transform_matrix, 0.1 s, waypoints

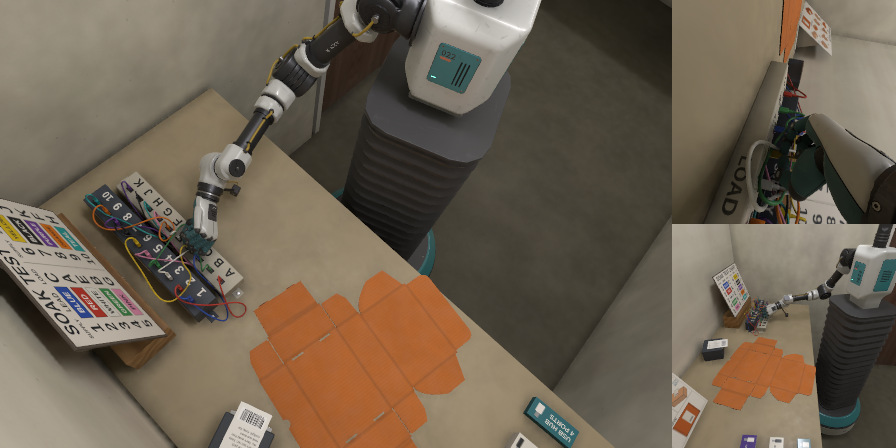R 531 -438 877, 76 -44 -48, 56 82 13, 0, tips 17 38 106, 21 53 107, 7 44 64, -10 42 57, -22 41 51. Base. Camera 821 -30 2041, -41 -7 -91, -39 91 11
matrix: -0.336 0.559 0.758 0.531 0.363 0.820 -0.443 -0.438 -0.869 0.127 -0.478 0.877; gripper: 0.000; thumb: 0.017 0.038 0.106; index: 0.021 0.053 0.107; middle: 0.007 0.044 0.064; ring: -0.010 0.042 0.057; little: -0.022 0.041 0.051
base: 0.000 0.000 0.000

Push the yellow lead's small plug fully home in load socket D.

matrix: -0.338 0.562 0.755 0.529 0.361 0.818 -0.447 -0.437 -0.869 0.122 -0.480 0.877; gripper: 0.001; thumb: 0.017 0.036 0.106; index: 0.019 0.058 0.108; middle: 0.006 0.045 0.071; ring: -0.010 0.041 0.064; little: -0.021 0.039 0.058
base: 0.000 0.000 -0.001
